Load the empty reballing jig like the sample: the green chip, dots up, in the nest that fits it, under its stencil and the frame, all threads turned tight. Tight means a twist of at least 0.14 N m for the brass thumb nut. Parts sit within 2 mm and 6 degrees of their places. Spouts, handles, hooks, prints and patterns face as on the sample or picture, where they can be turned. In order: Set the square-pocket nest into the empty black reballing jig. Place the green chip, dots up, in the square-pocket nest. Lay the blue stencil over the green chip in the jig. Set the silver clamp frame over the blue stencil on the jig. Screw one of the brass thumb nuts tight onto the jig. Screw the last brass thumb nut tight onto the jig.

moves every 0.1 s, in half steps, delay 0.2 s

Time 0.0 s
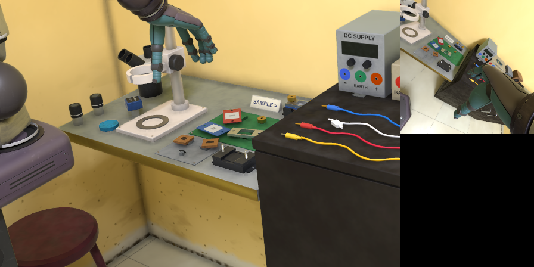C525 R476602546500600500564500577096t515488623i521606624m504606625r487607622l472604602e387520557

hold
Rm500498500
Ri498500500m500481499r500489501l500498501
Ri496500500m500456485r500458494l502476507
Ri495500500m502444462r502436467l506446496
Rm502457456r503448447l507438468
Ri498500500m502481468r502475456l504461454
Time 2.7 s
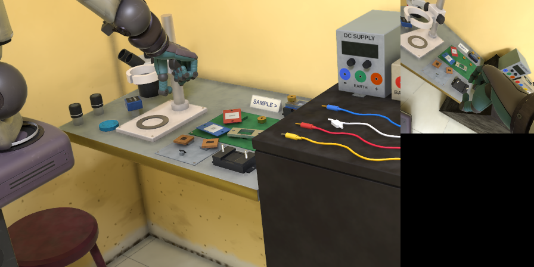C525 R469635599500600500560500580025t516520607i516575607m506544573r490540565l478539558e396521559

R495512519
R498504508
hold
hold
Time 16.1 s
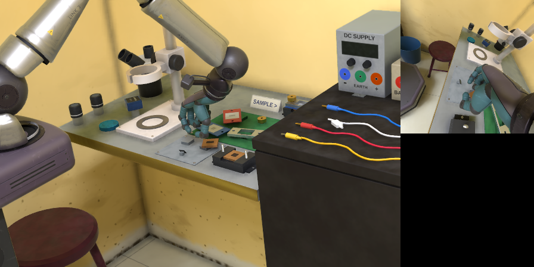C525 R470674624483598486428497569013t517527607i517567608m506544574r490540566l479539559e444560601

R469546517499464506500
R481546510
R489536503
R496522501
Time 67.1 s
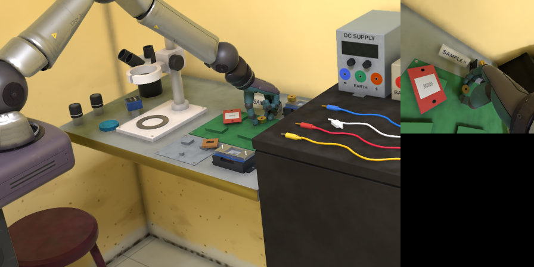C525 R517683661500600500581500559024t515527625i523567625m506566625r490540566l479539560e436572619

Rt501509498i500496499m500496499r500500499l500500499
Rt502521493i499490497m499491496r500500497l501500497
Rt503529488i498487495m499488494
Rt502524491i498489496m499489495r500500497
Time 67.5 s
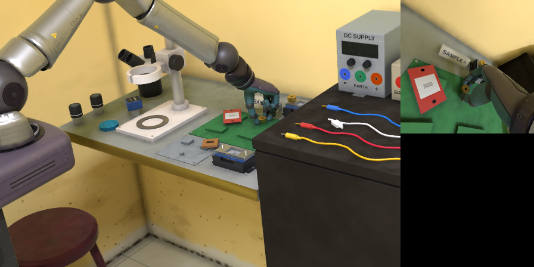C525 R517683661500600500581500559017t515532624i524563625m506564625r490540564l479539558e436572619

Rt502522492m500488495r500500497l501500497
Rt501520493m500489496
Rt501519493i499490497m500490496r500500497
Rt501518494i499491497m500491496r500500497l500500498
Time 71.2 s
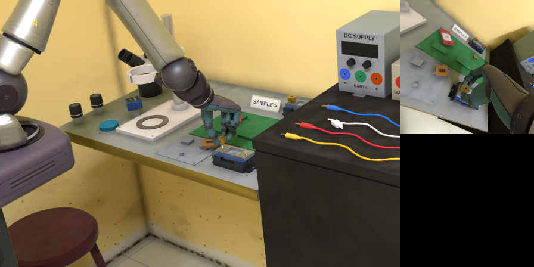C525 R490673612500600500571500570017t515531624i524563625m507564625r490543556l478542551e433543591

R498506500500530500500
R498500500500560500500
R496502499498584500500t503514496i499495499
R496502501498596500500e405528621
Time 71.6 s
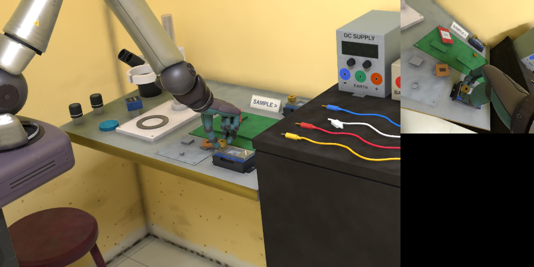C525 R490674612500600500581500559017t515531624i524562625m507564625r490543556l478542551e431544596

R496502501500592500500e398540624
R496500501500572500500
R498500501500550500500t502512496m499493497
R498500500500528500500t502511497
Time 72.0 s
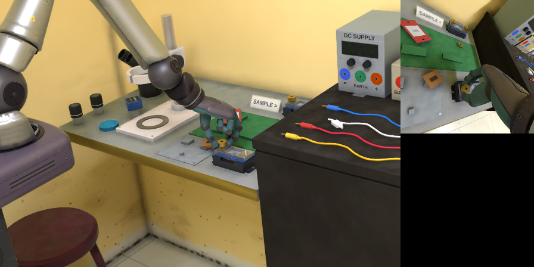C525 R490674612500600500599500517017t515532624i524563625m507564625r490543556l478542551e417548613

hold
Ri499494498
hold
hold
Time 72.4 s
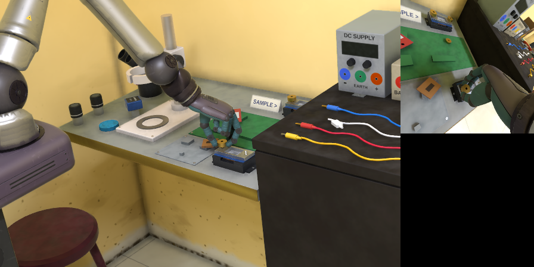C525 R490674612500600500600500500017t515532624i524563625m506564625r490543556l478542551e413550617

R500500500t501506498i499497499m500496498e493508511
R502500499t500501500i500500501m500499500e495508511
R508502500t500498500i500502500m500502500e502508507
R512502501t500498500i500503500m500503500
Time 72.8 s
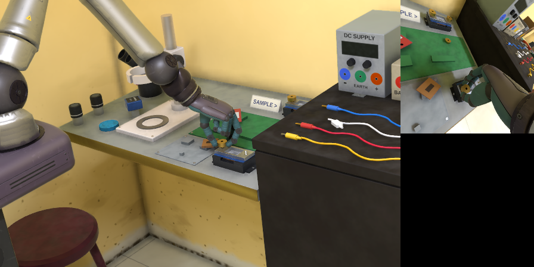C525 R490674612500600500600500500019t515530624i524563626m506564625r490543556l478542551e413551618

R512502519
R508500537m500501500
R492498535m500499500
R476498515t501503499e466508523
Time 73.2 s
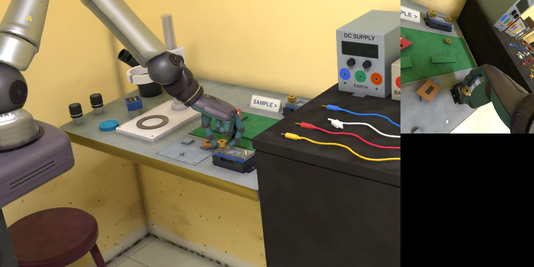C525 R492675615500600500600500500025t515526625i524566625m506567625r490543556l478542551e413552619

R471498476t501500500r500499502l500500502e468508521
R478498445t500499500m500500501r500498506l501498505e479512520
R498500430r500499504l500498503
R514502431m499495499r500499503l500499502
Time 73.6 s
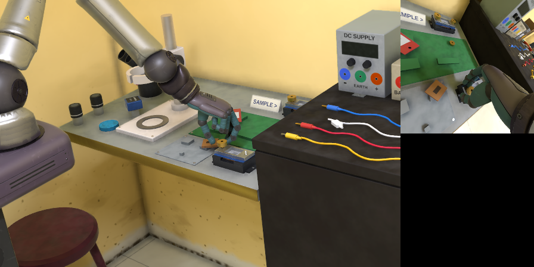C525 R488674615500600501600500501025t516528624i524566625m507571626r490542558l478542553e409553622

R526502467m500495498r500500502l500500502
R529500509m500499499
R519500550r500500502
R502498568m500501500r500500502l500500502
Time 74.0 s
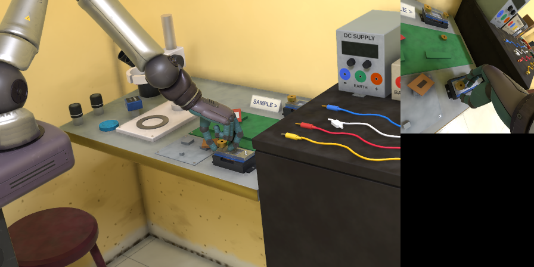C525 R492675608500600500600500500023t515528624i524566626m506566625r490541562l478540556e412554621

R484498558r500500502
R472498532t505506500r500500502l501500501
R469498482t502503500
R478498445t500501500r500499501l501499501
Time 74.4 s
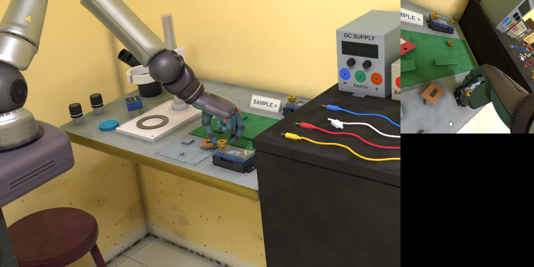C525 R490675617500600500600500501025t515527624i524566626m506566625r490541564l478540558e410553622

R498500430t500499500r500499501
R514502431m499495499e528506494
R526500467t500499500m500494499r500500501l500499501e534500488
R529500509i499496499m500499500e528496484
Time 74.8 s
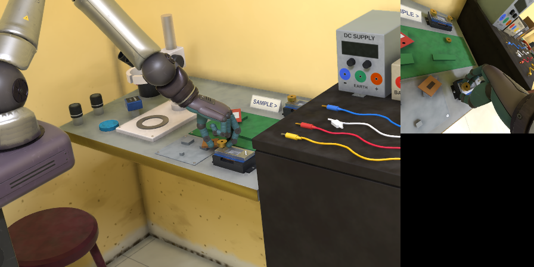C525 R490675608500600500600500501026t515527624i524568626m506567625r490540565l479539559e409554623

R518500552e511494490
R502500568e493494496
R482498559500498500500e476496507
R472498530t504506499i500501500e468500513
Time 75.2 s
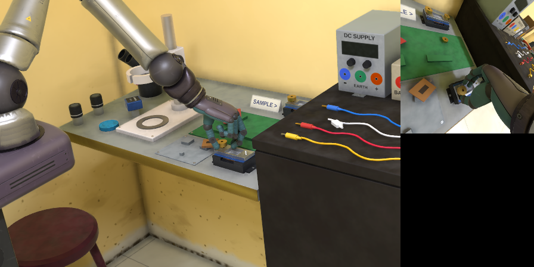C525 R492675613500600500600500500029t512522625i523566625m506566625r490540566l478539560e412554621

R470498480t501503500e472504514
R478498445t500501500e485508511
R498500430e509508504
R514500433e528506496
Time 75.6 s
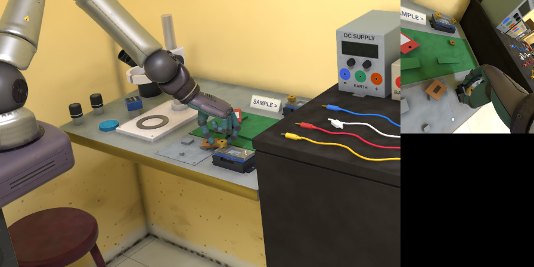C525 R488674615500600500600500502027t515527624i523567625m507571626r490540566l478539560e407554623

R526500467i500496500m499494499e533502490
R529500509m500499499e528496486
R519500550e511494488
R502500568m500501500e495492497
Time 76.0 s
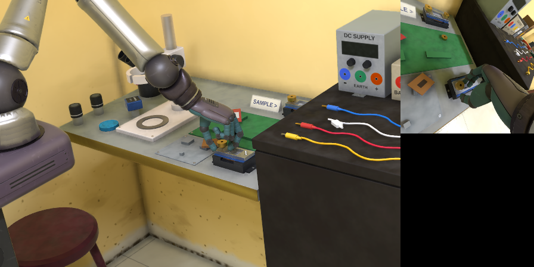C525 R491675608500600500600500501024t515527624i524566626m506566625r490540566l478539560e412554622

R484498560e476496507
R472498532t505505500i500501500e466500512
R469498482e472504514
R478498445t500501500e485508511
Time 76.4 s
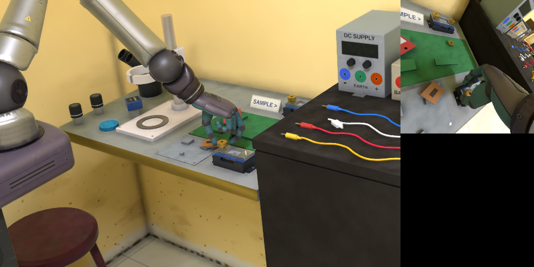C525 R490675617500600500600500501025t515527625i524566626m506567625r490540566l478539560e409554622

R498498430e509508504
R514502431m500494499e528508496
R526500467i499497499m500494499e533502490
R531500509i498495499m500499500e528496486
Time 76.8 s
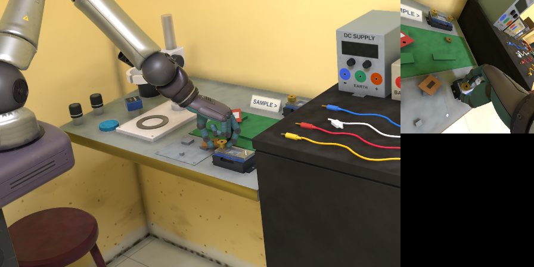C525 R489674609500600500600500501027t515528625i525571626m506567626r490540566l478539560e409555623

R519498550e511492488
R502500568i500499500e495492495
R482498559i500501500e476496505
R472498532t506505499e468500513
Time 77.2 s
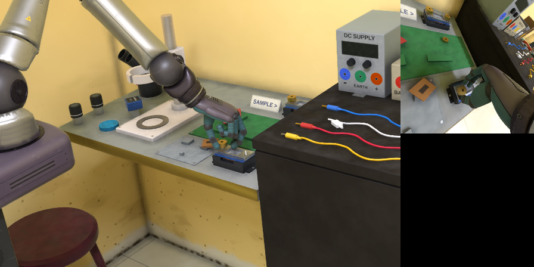C525 R492675613499600499600501501028t510523625i523566625m506566626r490540566l478539560e412554621

R471498483e472504516
R478498445t501500500e485510513
R498500430e507510506
R514502431e528508496
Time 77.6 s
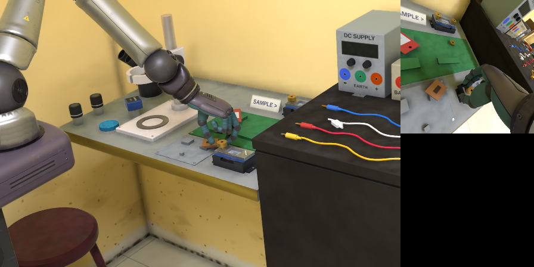C525 R488674613500600500600500501028t516527624i523567625m507572627r490540566l478539560e407554624

R526500467t499500500i500497499m500494498e533502490
R529500509i500495499m500499499e528496486
R519500550i500498500e511492488
R502500568e495492495
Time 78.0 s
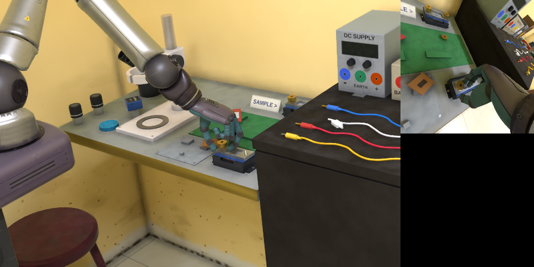C525 R492675609500600500600500501025t515527624i524566625m506566625r490540566l478539560e411555623

R484498558e478494505
R472498532t505506500i500501500e468500513
R469498482t502503500e470504515
R478498445e482510514
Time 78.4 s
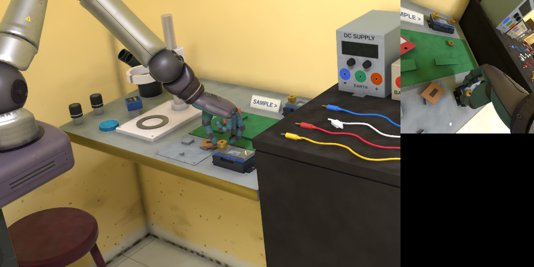C525 R490675617500600500600500501024t515527625i524566625m506566625r490540566l478539560e409554623

R498498430e507510506
R514500431t500499500e527510498
R526500467i499497500m500494499e533502490
R529500509i499495499m500499500e528496484
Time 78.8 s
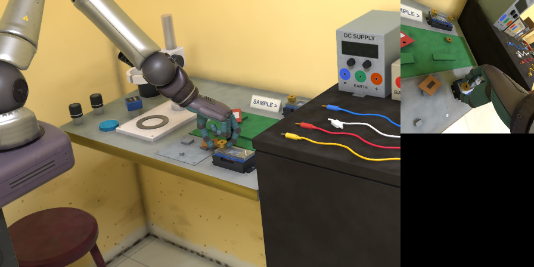C525 R490674608500600500600500501026t515527625i524569626m506567625r490540566l478539560e408555624

R519500550i500498500e513492487
R502500568e496490493
R484498558e479494503
R472498530t504506499i500501500e469500511
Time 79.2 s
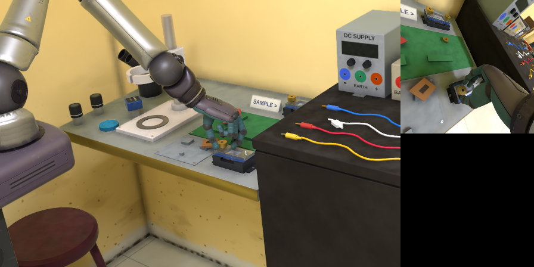C525 R492675613499600500600501501029t512522625i524566626m506566625r490540566l478539560e411554622

R470498480e472506516
R478498445t500501500e482510514
R498500432e506512508
R512502433e522510501
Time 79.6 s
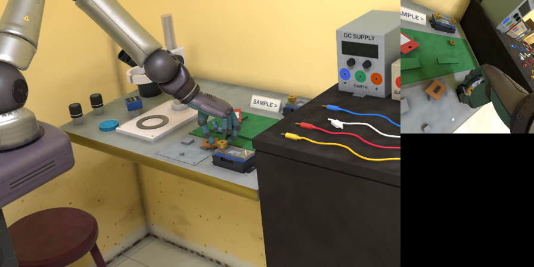C525 R488674613500600500600500501027t516528624i524567626m507572626r490540566l478539560e407554624

R514500450i499497499m499494499e525506498
R509500469i499495499m500498500e517504496
Rm500499500e509502498
Rm500501500
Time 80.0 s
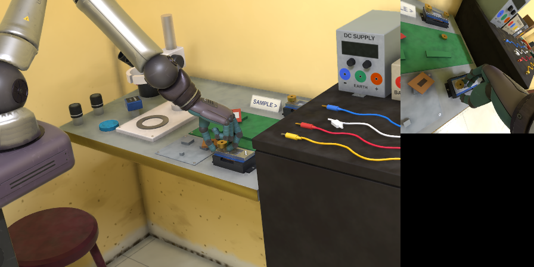C525 R490675606500600500600500501024t515527625i524567625m506566625r490540566l478539560e410556624

Ri500501500
Ri500501500
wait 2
R512498517
R520498536
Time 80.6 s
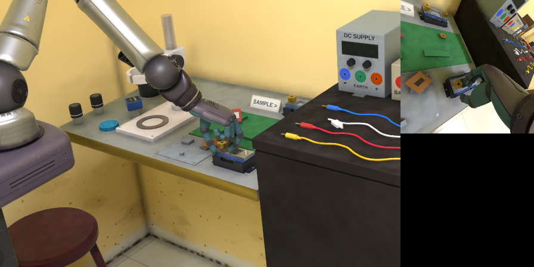C525 R490675606500600500600500501025t515527625i523567625m506566625r490540566l478539560e410556624

R517500560
R502500570
R482498559
R470498532t505506499
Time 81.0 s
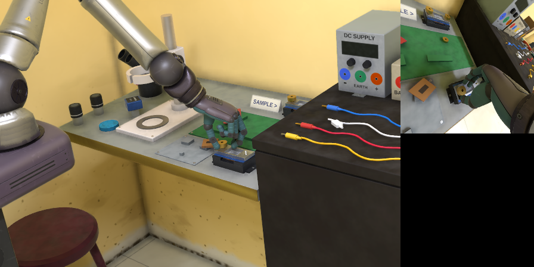C525 R492675615499600500600501501029t512523625i523567625m506566625r490540566l478539560e411554622

R469498482e470506515
R478498445t500501500e482512516
R499500428e506514510
R514502431e525512500
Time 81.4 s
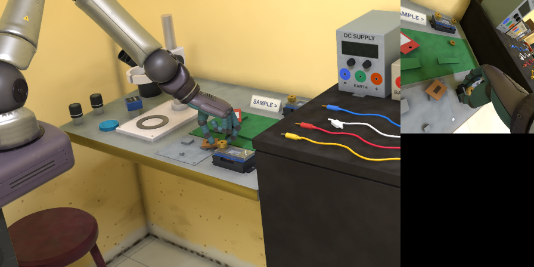C525 R488674613500600500600500501027t515528624i524567625m507572627r490540566l478539560e407555624

R526502467m500494499e531504491
R529500509i499495500m500499500e528494484
R519498550i500498500e513488487
R502498568e498486491
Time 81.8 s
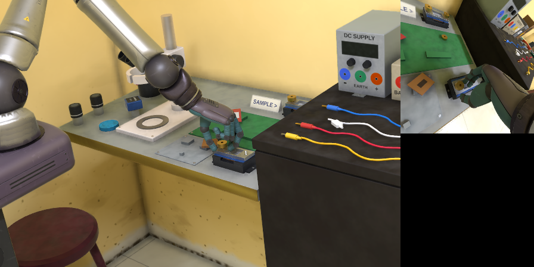C525 R491675608500600500600500501024t515527625i523567625m506566625r490540566l478539560e411556624

R484498560i500501500e479492501
R472500532t505505499i500501500e469500511
R469500482e470508515
R479498443e482512516
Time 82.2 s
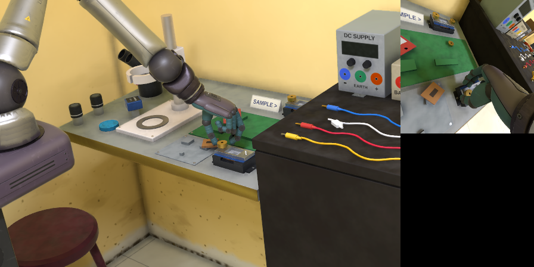C525 R490675618499600500600501501025t515527625i523566625m506566625r490540566l478539560e409554623

R499500428e506514510
R514500431e524512502
R526500469m500495498e531504491
R529500509i499495499m500499499e528494484
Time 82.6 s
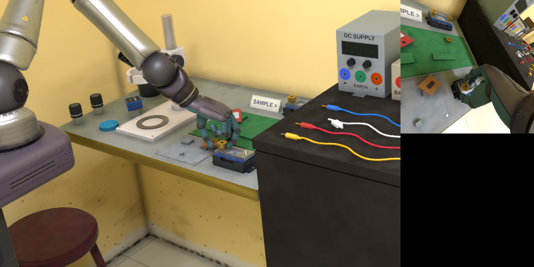C525 R489675609500600500600500501026t515528624i524570626m506567626r490540566l478539560e408556625

R519500550i500499500e514488485
R502498568t499499500e498486489
R484498560t502502500e479490501
R472498532500500498500t504505500e469498511
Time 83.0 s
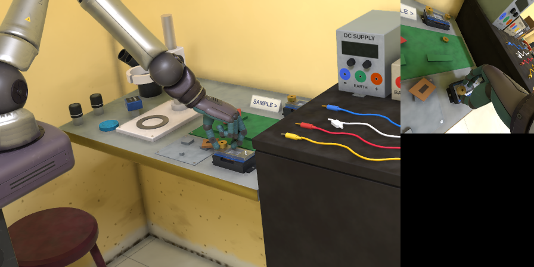C525 R492675613499600500600501501029t511522624i524566625m506566625r490540566l478539560e411555623

R469500482t502503500
R479498443
R499500428
R514500431m499495499
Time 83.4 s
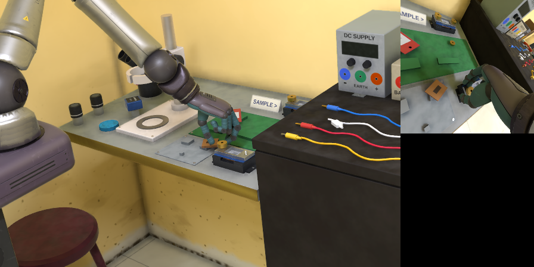C525 R488674613500600500600500501027t515527624i524567626m507572626r490540566l478539560e406555625

R526500469m500495499
R528500511i499495499m500499500
R518500552i500499499
R502500568
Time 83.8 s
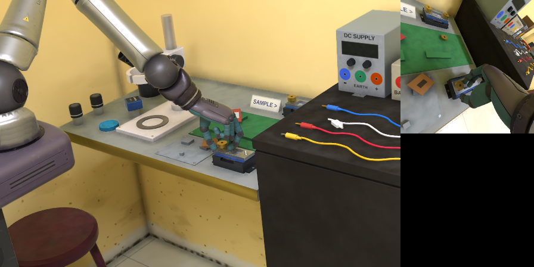C525 R491675608500600500600500501024t515528624i524567626m506566625r490540566l478539560e410557625

R484498558i500501500
R472498530
R470498480e472504512
R478498445
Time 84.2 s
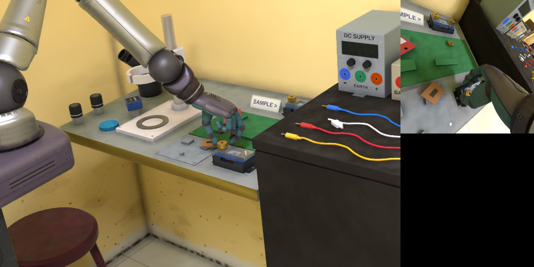C525 R490675617500600500600500501024t515527624i524567625m506566625r490540566l478539560e408555624

R498500430
R514500433
R526500467m499494499
R529500509i499495499m500499500
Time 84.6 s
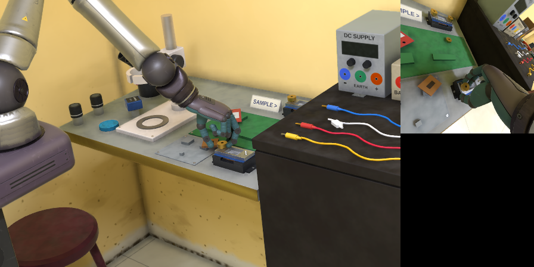C525 R489675609500600500600500501027t515527624i524570626m506567625r490540566l478539560e407557626

R519500550i500499500
R502500568
R484498558t502502500
R472498530t503506499
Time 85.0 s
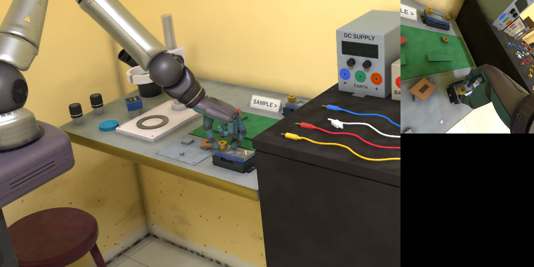C525 R492675615500600500600500501028t513524625i524567625m506566625r490540566l478539560e410556624

R471498483t501502500
R478498445e482512516
R498498430
R512500433
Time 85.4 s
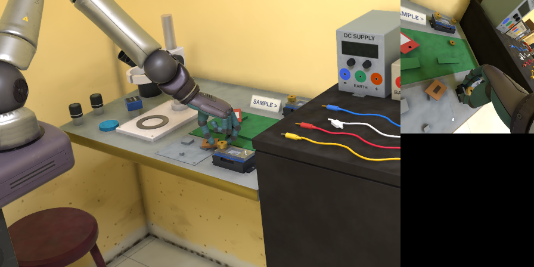C525 R488675615500600500600500501027t515527624i524567625m507571627r490540566l478539560e405556626

R515500463m499494498
R508502500i499496499m500499499
R504500528
R500500533t500505500i500495500m500496501
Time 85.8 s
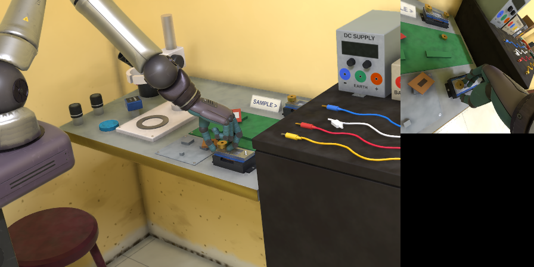C525 R490675608500600500600500501024t515527625i524566625m506566625r490540566l478539560e408558626

R498500524500502500500m500496501
Rt500505500i500501500m500496500
R499500504500504500500t501508498i499496499m500497499
R500500500500506500500t502521493i498490497m500491496r500500498l501501498
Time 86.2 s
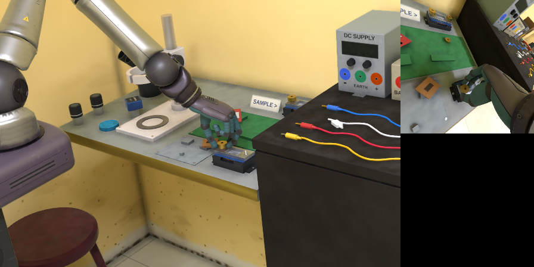C525 R490675612500600499600500500019t515530625i524565626m506563626r490540566l478539560e407557625

R500500500502510500500t504532485i498483494m499484492r500500497
R500498500502516500500t504533485i498483494m499483492l501501497
R502498500500532500500r500500497
R502498500500552500500t505531486r500500497l501500498
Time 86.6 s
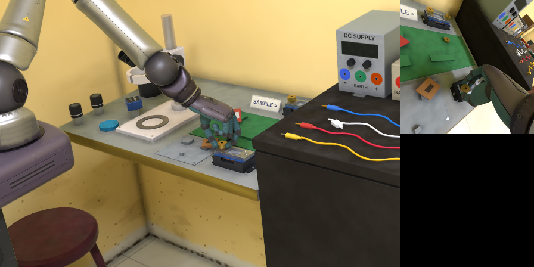C525 R490675612500600500600500495014t514533624i524563625m505562625r490540564l479540557e408556625

R502498500500574498500t505529487i497486495m500485493l500500498e534474463
R502498500500590500500t507528489i497488496m500487494r500500497l500500498
R500498500500600500500t508526490i497489497m500488495l500500498e561490461
R500498500501604502500t508524491i497490497r500501497l500501498e579498453
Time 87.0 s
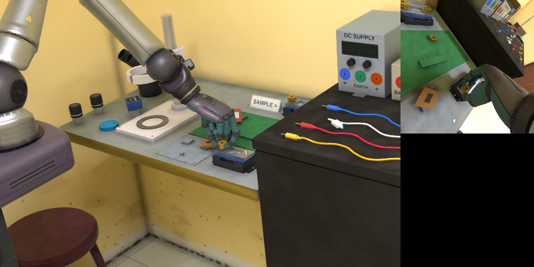C525 R490675613501600500592499461014t511533624i525561625m505562625r490540561l479540555e412552619

R500498500502606500500t509523492i497491497m500489496r500501497l500501498e592508450
R500498500500604500500t509521493m500490496l500501498e599518448
R500498500500596500500t509519493i498492497r500501498l500501498e594526451
R500498498500582502500t509518494e583528454
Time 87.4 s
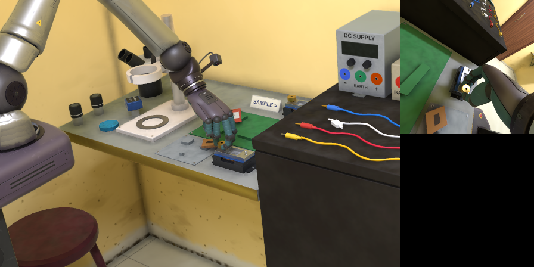C525 R490675613501600500549500413015t511533624i524562625m506563626r490541557l478541552e426552612

R499498498500564502500t510518494r500501499e565526462
R499498498500544500500t510520493i498490497r499502499e549520469
R500498498502526500500t511521493i498489497m500488495
Rt511521492i497489496
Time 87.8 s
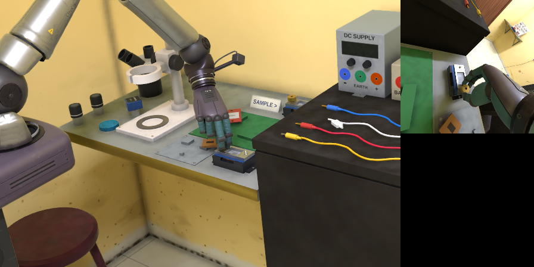C525 R490675613500600499516499401015t511533624i524563625m506563625r490543556l478542551e437556605

Rt512521492i497488496
hold
hold
Rt507511497i499494498m500494498
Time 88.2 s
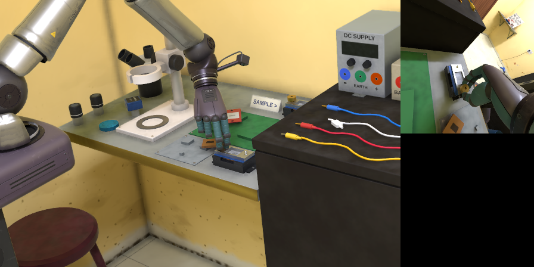C525 R490675612500600500513500401015t511533624i524563625m506562625r489543556l478542551e439556603

Rt499500500i499500500m500500501
Rt500498500i500502500m500502500
Rt501496500i500504500m500504500
Rt503491500i500508500m500508499r500499502l500499501
Rt504491500i500508500m500508499r501496503l501497503
Rt503494500i500504500m500505499r500499505l501498505
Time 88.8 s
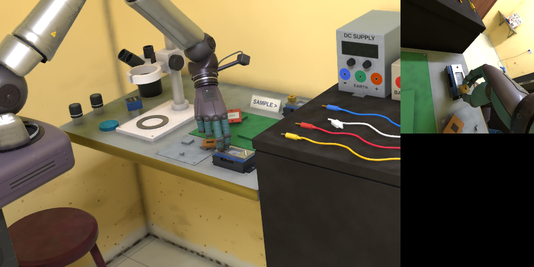C525 R490675613500600500512500401022t511529624i524566625m506566626r489543556l478542551e439556603

Rt502498500m500501500r500499504l501499503
R500490498r500500507l500500502
R500478500r500499505l500501503
R509466506500490500500i499499500
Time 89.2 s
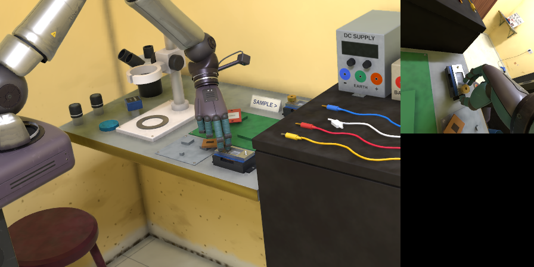C525 R490675613500600500512500401034t514522624i524571625m506572625r490541562l478539555e439556603

R522464520500472500500r500500502l500500503
R541470535500452500500t501502500i499498500m500499500r500500501l501499502
R556484550500434500500t501507499i500496499m500496499r500500499l501499500
R566492557500422498500t501502500i500498500m500499500r500500499l501500501
